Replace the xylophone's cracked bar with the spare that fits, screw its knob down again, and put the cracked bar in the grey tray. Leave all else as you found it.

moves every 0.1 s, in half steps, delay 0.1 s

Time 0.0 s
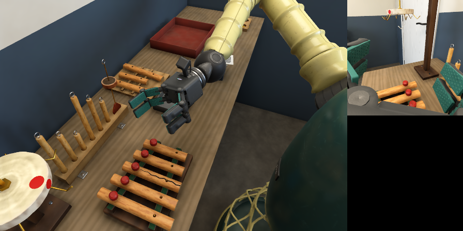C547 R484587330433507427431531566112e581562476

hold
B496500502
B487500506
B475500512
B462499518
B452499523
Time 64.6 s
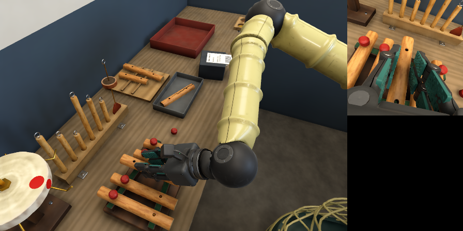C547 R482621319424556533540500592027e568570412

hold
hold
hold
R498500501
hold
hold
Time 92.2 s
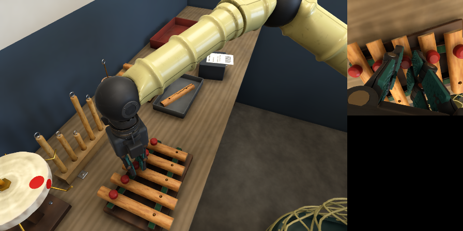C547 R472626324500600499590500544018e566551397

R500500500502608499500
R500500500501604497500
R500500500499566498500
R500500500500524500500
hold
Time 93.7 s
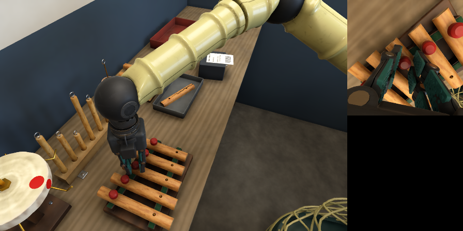C547 R472626324500600500597500526023e567550396

R500502500498392501500
R500500500500392500500
R502500499501392502500
R499500498501394502500
R500500500500396500500
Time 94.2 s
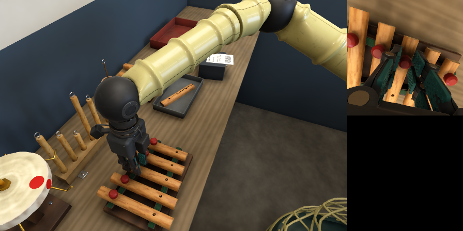C547 R472626324500600500529500596023e565558400

R500500500500398500500
R500500500498398501500
R502500499498398501500
R500500500501398502500e493530508
R500500500501398502500
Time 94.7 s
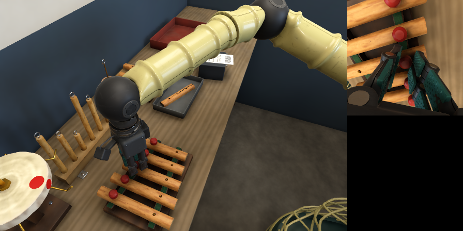C547 R472626324500600499437501578023e564564403

R501500497500398500500
R501500497500398500500
R502500499501398502500
R500500500501398502500
R500498500500398500500
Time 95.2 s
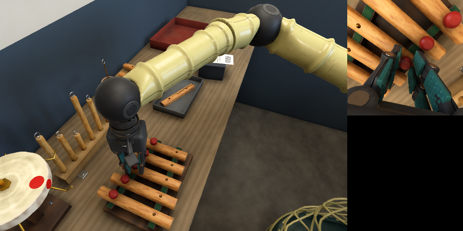C547 R472626324500600500400500493023e562570404

R499500498500396500500
R500500500500398500500
R500500500501398502500
R500500500499398503500
R502500499500398500500e498522505
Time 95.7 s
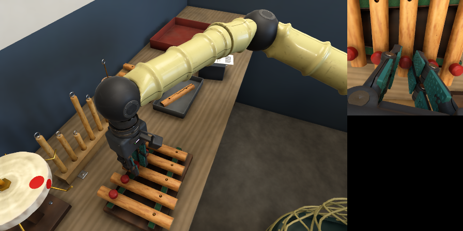C547 R472626324500600500449500414023e562574405

R500502500500398500500
R499500498501398502500
R500500500501404502500
R502500499500440500500
R500500500500480500500
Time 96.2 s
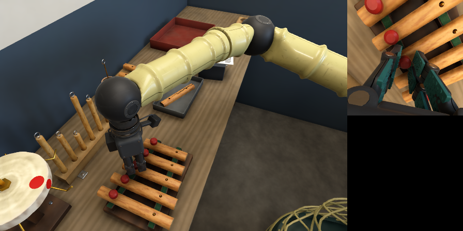C547 R472626324500600500540500408023e561579406

hold
hold
R502500499500500500487
hold
hold
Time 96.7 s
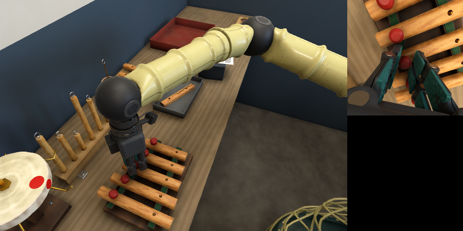C547 R472626324500600500548500412023e561579406

hold
R500500500500508500500
R500500500500542500500
R500500500499580498500
R500500500499600498500e502490499
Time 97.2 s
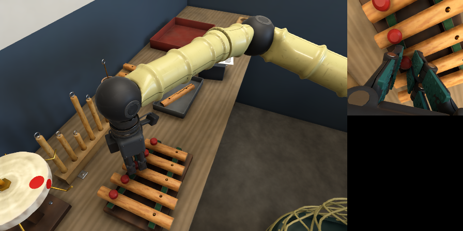C547 R472627324499600500536500407019e561578406

R500500500501602497500
R500500500501602497500
R500500500500604500500
R500500500500604500500e501488497
R500500500499602498500
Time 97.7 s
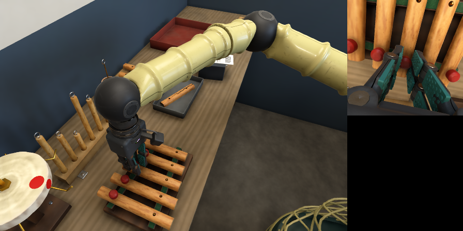C547 R472627324500600500445500417018e562574405

R500500500499600498500
R500500500502600499500
R500498500502602499500
R500500500499602498500
R500500500499602498500e503486496
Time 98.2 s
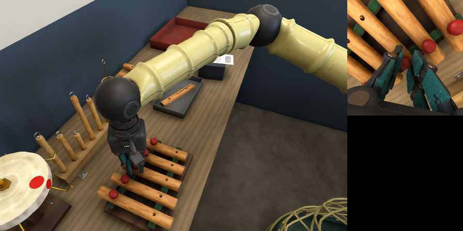C547 R472627324500600500400500497018e563570404

R500500500501602497500
R500500500501602497500
R502500499502602499500
R502500499502602499500
R500500500499602498500e503482494
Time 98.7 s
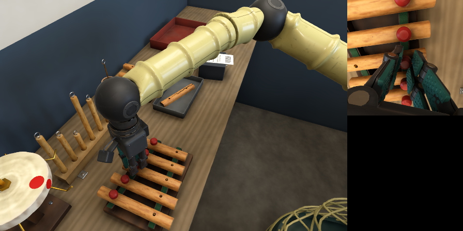C547 R472627324499600500440500580018e564564403

R500500500499602498500
R500500500499604498500
R502500499499608498500
R502500499499608498500
R502500499501606497500
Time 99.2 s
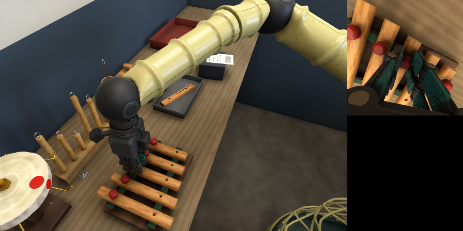C547 R472627324499600499534501594018e565558400

R502500499501606497500e504476487
R502500499501606497500
R502500499501608497500
R502500499501608497500
R502500499501606497500
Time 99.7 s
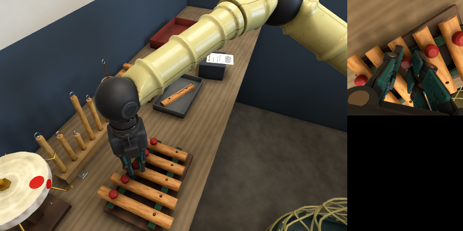C547 R472626324500600499598500522018e567550397

R502500499501596497500
R502500499502558499500
R500500500502520499500
hold
hold
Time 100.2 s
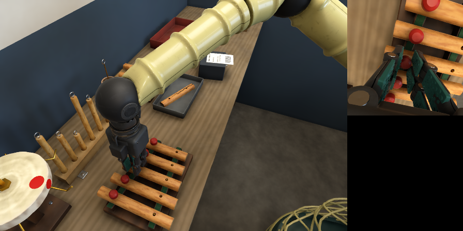C547 R472626324499600500590500457018e568543392

R502500499500500500515
R500500500500500500505
hold
hold
R501498497500490500500
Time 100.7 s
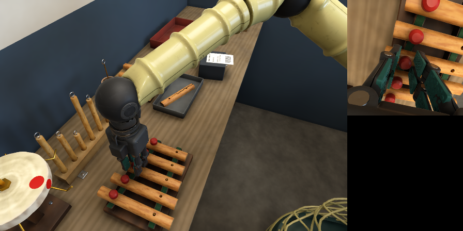C547 R472627324500600500590500457023e568544392

R502498499500450500500
R500498500500412500500
R500500500500396500500e491540525
R500500500498394501500
R500500500498394501500
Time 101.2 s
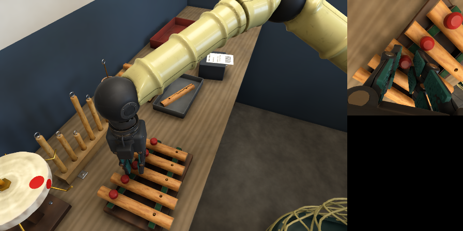C547 R472626324500600500599500511023e567549396

R500500500501392502500
R500500500501392502500
R500500500501392502500
R500500500498392501500
R502500499500394500500
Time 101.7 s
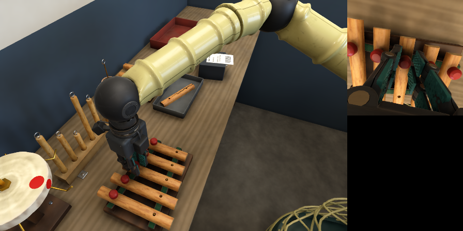C547 R472626324500600500544500590023e565557400

R500500500501396502500
R499498498499396503500
R502500499500398500500
R500502500500398500500
R499500498500398500500e495528507
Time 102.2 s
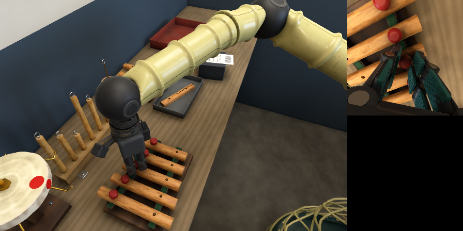C547 R472626324500600500449500586023e564564403

R502500499501398502500
R500500500501398502500
R500498500500398500500
R500500500500398500500
R500500500500398500500
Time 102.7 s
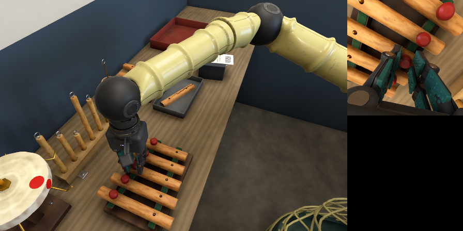C547 R472626324500600500400500507023e563570404

R502500499501398502500
R499502498501398502500
R499500498500398500500e495526503
R502500499500398500500
R500500500500398500500
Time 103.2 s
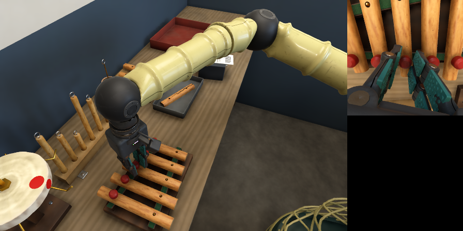C547 R472626324500600500437500422023e561575405

R500498500501398502500
R501498497501398502500
R502500499500398500500
R500502500500410500500
R500502500500450500500
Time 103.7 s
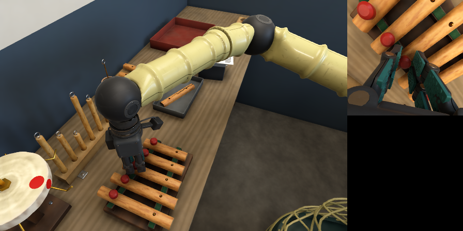C547 R472626324500600500528500404023e561578405

R500500500500484500500
R500498500
hold
R500500500500500500487
hold
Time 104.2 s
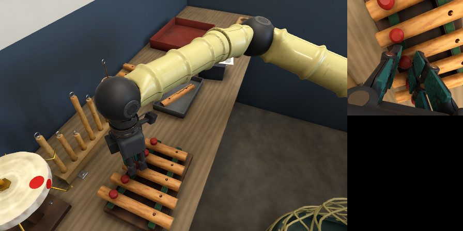C547 R472626324500600500549500413023e561579406

hold
hold
R500500500500514500500
R501500497500552500500e508468498
R499502498500586500500
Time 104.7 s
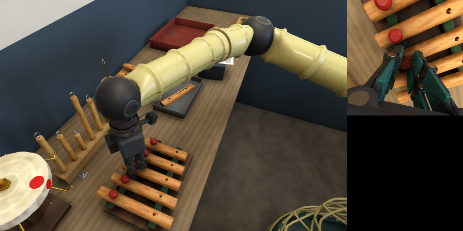C547 R472627324500600499541499409019e561579406

R500502500502600499500
R500502500501602497500
R500504500499604498500
R500504500500602500500
R500504500502602499500
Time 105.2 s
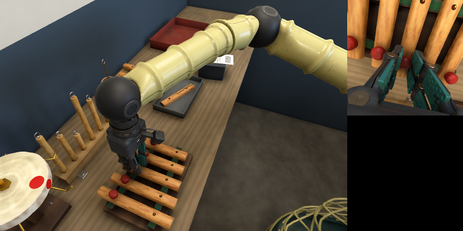C547 R472627324500600499450499413019e562571405

R500504500501602497500
R500504500499602498500
R501504502499604498500
R500504500501604497500
R500504500501602497500
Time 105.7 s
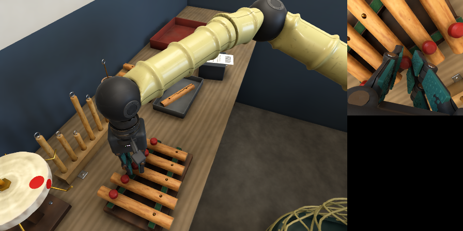C547 R472626324500600499400499492019e563566403

R502504499501602497500
R502504499501602497500
R502504499501602497500
R502504499501602497500
R502504499501604497500
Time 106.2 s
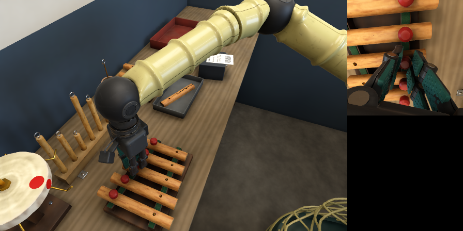C547 R472627324500600500437500578019e565559401

R502504499499606498500
R502504499499608498500
R502504499501608497500
R502504499501608497500
R502504499501608497500
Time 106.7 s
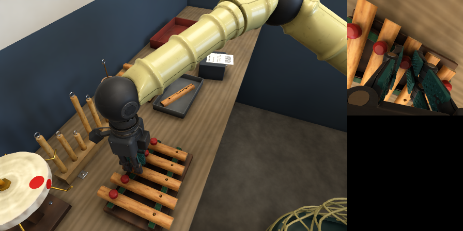C547 R472626324500600500531501595019e567551397

R502504499501608497500e506472481
R502504499501608497500
R502504499501608497500
R501504497501608497500
R501504497501604497500
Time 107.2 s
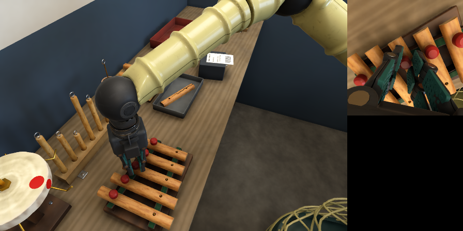C547 R472627324500600499597501524019e569542392

R501502497502592499500
R502502499502578499500
R501502497500568500500
R501500497500548500500
R501500497500524500500
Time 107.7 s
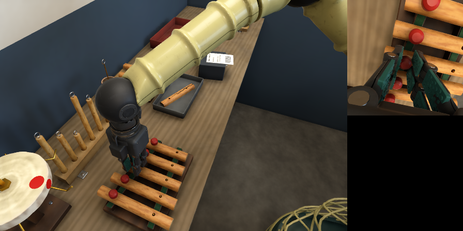C547 R472627324499600500588500452019e571534384

hold
hold
R502500499499500498515
R502500499499500498506
hold
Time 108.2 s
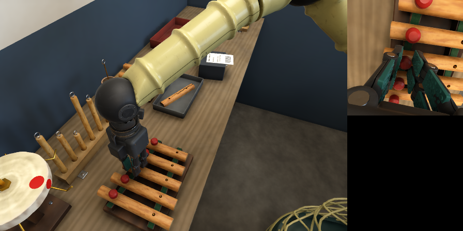C547 R472627324500600500585500447026e571533383

hold
hold
hold
hold
hold
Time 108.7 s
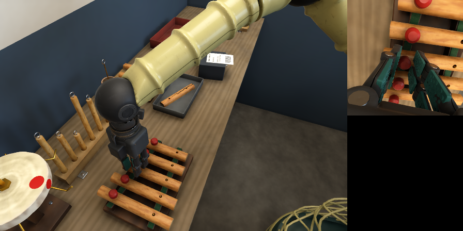C547 R472627324500600499585500447024e571533383

R499498498
R499490498
R500478500
R500466500
R500462500
R500474500
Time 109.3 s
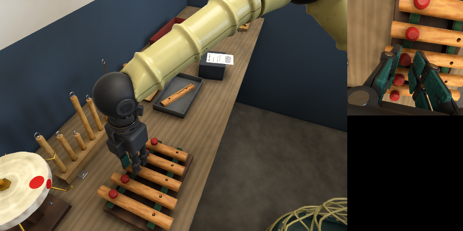C547 R472623324500600499585500447024e572532383

hold
hold
hold
hold
R500478500504492507540
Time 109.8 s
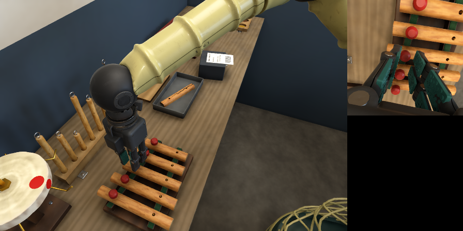C547 R472619324500600499585500447024e572531383

R500454500506484515540
R506440499507478521540
R512440501508476523540
R517446502508474523540
R526450502508474523533
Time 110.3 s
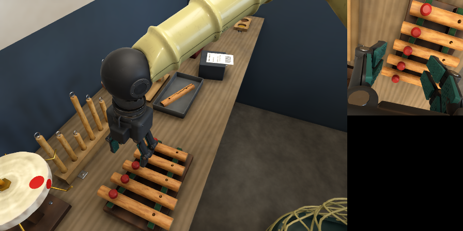C547 R473609324486599503591514460079e580523385

R535458502506474524500
R538464503506474524500
R542468503508474523500
R547468503508474523500
R547468503508474523500
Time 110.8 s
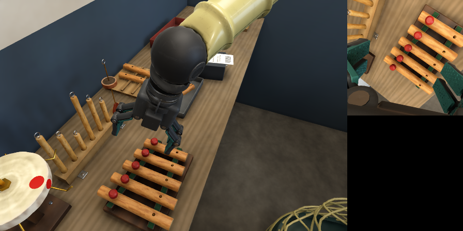C547 R482598325463593504592537485112e596512393

R546468505508474523500
R545470504508474523500
R546470501507474521500
R541472501506478520500
R535476502505482518500
